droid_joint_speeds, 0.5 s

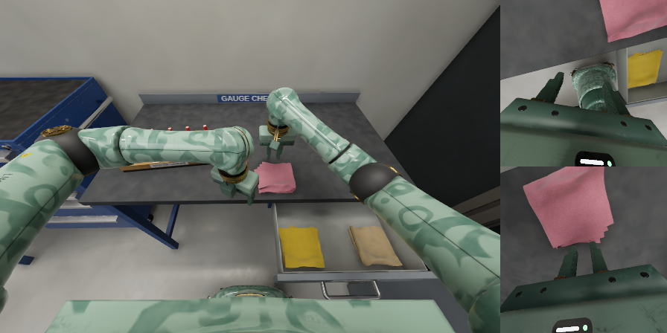R joints 65 9 -50 71 95 -133 -87, 560 -86 886, 0 0 -100, -1 100 0, 24. L joints 83 21 -90 113 108 -109 101, 388 35 902, 4 -2 -100, -44 -90 0, 71. Torso joints 314. Base. Head 0 52. Camera 151 0 1343, 62 0 -79, 0 -100 0

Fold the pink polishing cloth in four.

[-0.06, -0.07, -0.08, 0.10, -0.01, 0.00, 0.17, 0.80, -0.12, 0.54, 0.11, 0.34, 0.03, -0.06, -0.62, 0.26, -0.001, 0.000, 0.000, 0.000, 0.00, 0.00]
